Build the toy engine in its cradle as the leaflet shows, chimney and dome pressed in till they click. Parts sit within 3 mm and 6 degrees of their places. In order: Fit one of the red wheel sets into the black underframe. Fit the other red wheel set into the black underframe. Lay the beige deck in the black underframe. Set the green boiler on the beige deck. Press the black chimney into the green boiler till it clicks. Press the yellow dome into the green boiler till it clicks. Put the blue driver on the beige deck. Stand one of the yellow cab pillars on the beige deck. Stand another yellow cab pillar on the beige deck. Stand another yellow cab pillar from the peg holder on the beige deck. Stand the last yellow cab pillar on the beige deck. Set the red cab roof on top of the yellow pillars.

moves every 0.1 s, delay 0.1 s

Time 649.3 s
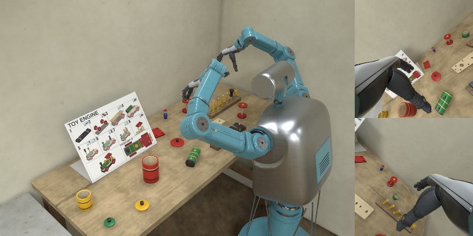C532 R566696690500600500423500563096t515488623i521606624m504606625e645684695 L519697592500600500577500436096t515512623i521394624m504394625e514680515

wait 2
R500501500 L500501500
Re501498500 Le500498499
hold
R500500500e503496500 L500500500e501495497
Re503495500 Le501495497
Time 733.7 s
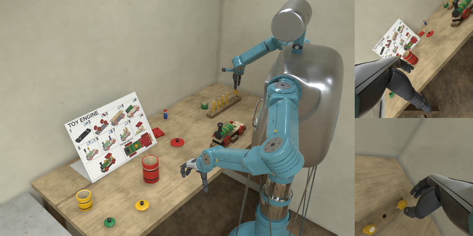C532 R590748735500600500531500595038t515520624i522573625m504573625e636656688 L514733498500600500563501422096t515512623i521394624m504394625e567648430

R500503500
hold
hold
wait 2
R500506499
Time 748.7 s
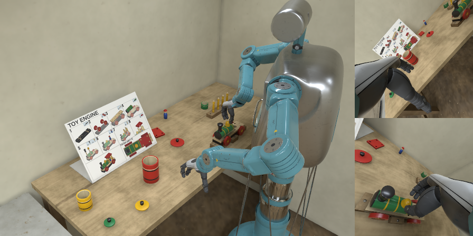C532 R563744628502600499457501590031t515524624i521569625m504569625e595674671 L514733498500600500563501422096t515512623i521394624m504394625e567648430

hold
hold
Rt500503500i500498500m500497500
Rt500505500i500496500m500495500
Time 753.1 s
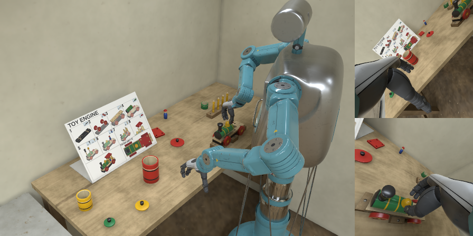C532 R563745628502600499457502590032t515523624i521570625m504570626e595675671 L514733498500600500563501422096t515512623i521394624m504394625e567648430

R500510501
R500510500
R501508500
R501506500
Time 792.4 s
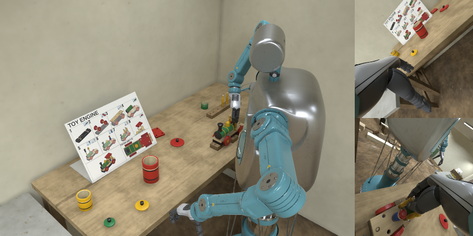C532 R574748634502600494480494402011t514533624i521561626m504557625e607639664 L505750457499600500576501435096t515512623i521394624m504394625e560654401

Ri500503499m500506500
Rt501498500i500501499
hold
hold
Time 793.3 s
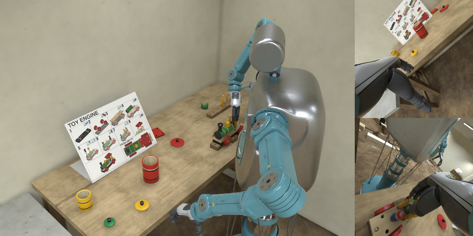C532 R574742635502600494480494402026t514526624i521567625m504568626e607633662 L505750457499600500576501435096t515512623i521394624m504394625e560654401

R506483519500510500500
R510495532500515500500t501500500
R511502542501517500500
R509505547501518500500
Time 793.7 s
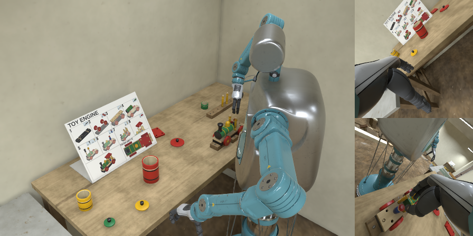C532 R577738647500600494462495408026t515526624i521567625m505568626e613629660 L505750457499600500576501435096t515512623i521394624m504394625e560654401

R506506549501518500500
R503506550502518500500
R500506551502518499500
R498505551502518499500
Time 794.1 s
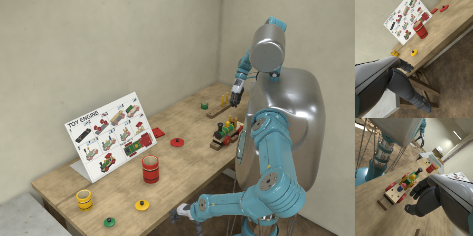C532 R579740665499600495441496419026t515526624i521567625m505568626e615633661 L505750457499600500576501435096t515512623i521394624m504394625e560654401

R495504550502518500500
R492503549502518500500
R489502548502518499500
R486502547502518499500
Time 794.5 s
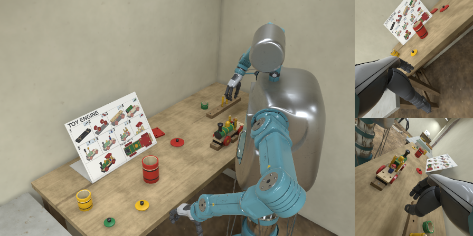C532 R575741689499600497420498440026t515526624i521567625m505568626e615643665 L505750457499600500576501435096t515512623i521394624m504394625e560654401

R483502544502518499500
R482502540501518500500
R484503533501517500500
R486505524502514499500
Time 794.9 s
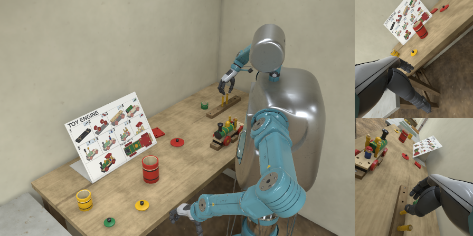C532 R568742706499600498407499462026t515526624i521567625m505568626e613654667 L505750457500600500576501435096t515512623i521394624m504394625e560654401

R491507514502509499500
R495507506501505500500
R498506502
R499504501
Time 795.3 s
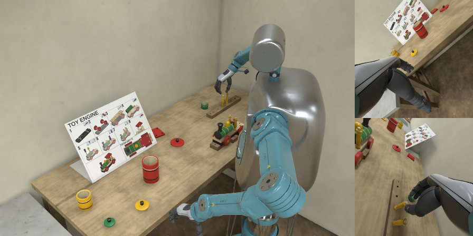C532 R566745710500600500404500471026t515526624i521567625m505568626e612658667 L505750457499600500576501435096t515512623i521394624m504394625e560654401

hold
R500501500
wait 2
R500500500500501500500
hold
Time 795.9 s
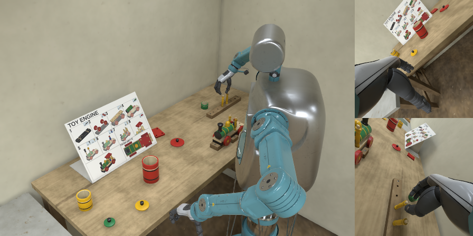C532 R566746710500600500404500471026t515526624i521567625m505568626e612659667 L505750457499600500576501435096t515512623i521394624m504394625e560654401

hold
R499505500
R498511500
R498515499
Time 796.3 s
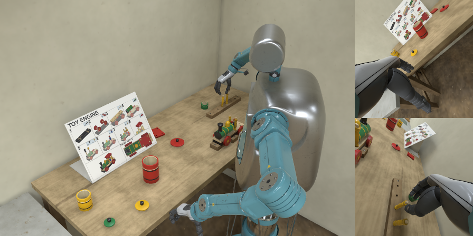C532 R565748710500600500404500472026t515526624i521567625m505568626e612661667 L505750457499600500576501435096t515512623i521394624m504394625e560654401

R499514499
R500511500
R500509500
R500506500
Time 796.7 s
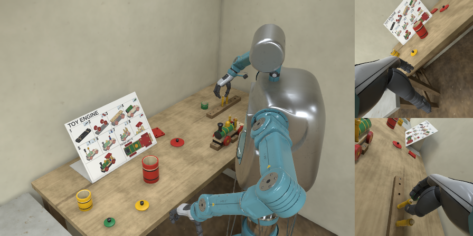C532 R565753710500600500404500472026t515526624i521567625m505568626e612666667 L505750457499600500576501435096t515512623i521394624m504394625e560654401

R500503500
hold
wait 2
Rt501509500i500493500m499492501
hold
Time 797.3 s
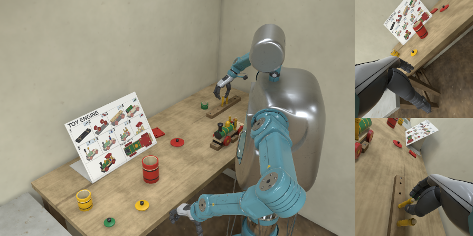C532 R565754710500600500404500472026t515527624i521567625m504567626e612666667 L505750457499600500576501435096t515512623i521394624m504394625e560654401

Ri500493500m500491500
Rt500503500i500495500m500492499
hold
Rt499502500i499494500m500497499
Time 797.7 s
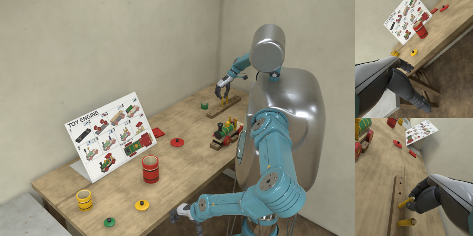C532 R565754710500600500404500472009t516534625i521559626m504556626e612666667 L505750457499600500576501435096t515512623i521394624m504394625e560654401

Rt499504499i499493499
Rt499505499i499492498
Rt500507499
Rt501509498i500495497
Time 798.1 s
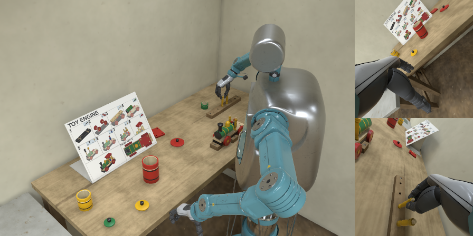C532 R565754710500600500404500472007t514533625i521556626m504554625e612666667 L505750457499600500576501435096t515512623i521394624m504394625e560654401

Rt502511497i501499498
hold
R500499500
R500492500
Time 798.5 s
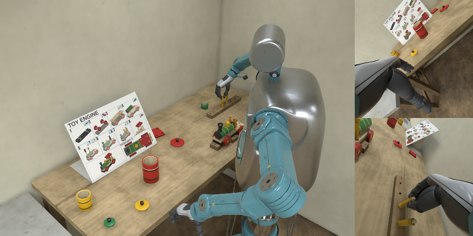C532 R565754710500600500404500472005t514538624i522560625m504555625e612666667 L505750457499600500576501435096t515512623i521394624m504394625e560654401

R499484499
R495481489
R491483476500501500500
R491488462500502500500
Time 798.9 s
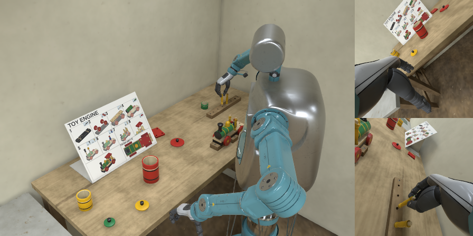C532 R564748708500600500404500472004t514538624i522560626m504555625e612659667 L505750457499600500576501435096t515512623i521394624m504394625e560654401

R494493452
R501495447499502500500
R506494446
R511493447499501500500
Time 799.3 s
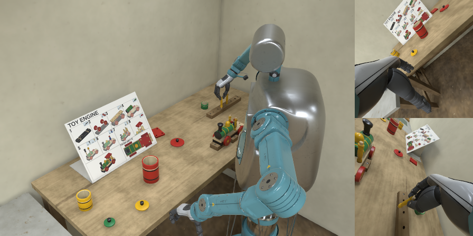C532 R563744687500600500403500475004t514538624i522560626m504555625e616639663 L505750457499600500576501435096t515512623i521394624m504394625e560654401

R513493447499501500500
R516492448
R518492450499501500500
R518495455
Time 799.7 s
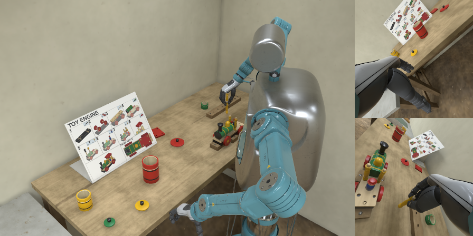C532 R569741665500600500403500477004t514538624i522560626m504555625e625631657 L505750457499600500576501435096t515512623i521394624m504394625e560654401

R517499461
R512504475
R506508487
R502508495
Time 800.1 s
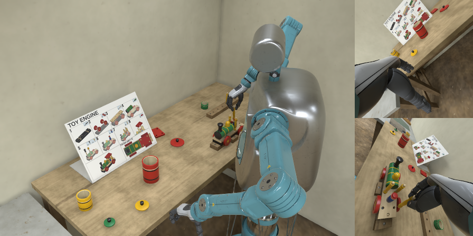C532 R575741651500600500403500477004t514538624i522560626m504555625e633632654 L505750457499600500576501435096t515512623i521394624m504394625e560654401

R501505499
hold
R500501500
hold
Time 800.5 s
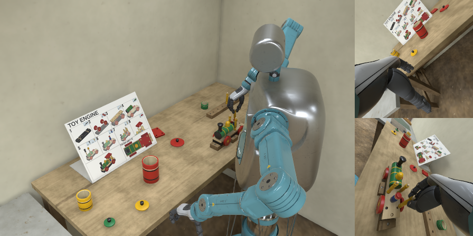C532 R576743650500600500403500477004t514538624i522560626m504555625e633634654 L505750457499600500576501435096t515512623i521394624m504394625e560654401

hold
hold
R502501501500501503500
R504503502500501505500
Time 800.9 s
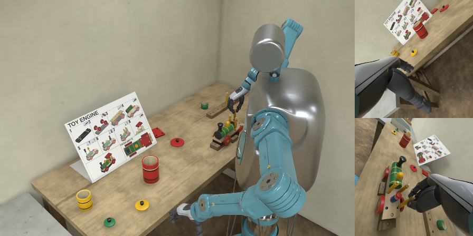C532 R576744650499600500403499477004t514538624i522560626m504555625e635634654 L505750457500600500576501435096t515512623i521394624m504394625e560654401

R505504502500500505500
R504505500500500504500
R502506500
R500507500
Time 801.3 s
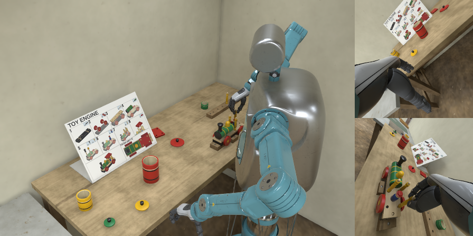C532 R577746651493600500403493478004t514538624i522560626m504555625e639638653 L505750457499600500576501435096t515512623i521394624m504394625e560654401

R500506500
R500504500
hold
hold
